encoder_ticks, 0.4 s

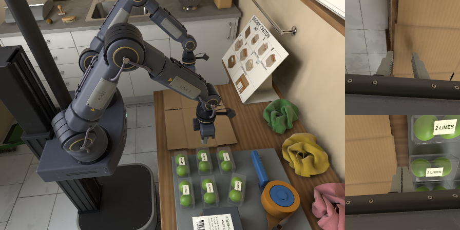R joints -24 43 -25 95 -4 47 9, 498 -163 939, 0 0 -100, -1 -100 0, 0. L joints 13 43 3 92 -15 45 -1, 504 249 889, 0 -20 -98, -1 -98 20, 36. Torso joints 561. Base. Camera 350 -725 1657, 4 71 -71, 99 -10 -5
1770,2537,1762,3130,2000,2577,2150,0,2200,2533,2084,3096,1875,2556,2036,36,561,0,0,2048

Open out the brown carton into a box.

1764,2541,1764,3128,2001,2576,2157,5,2218,2530,2086,3089,1877,2564,2016,36,561,0,0,2048
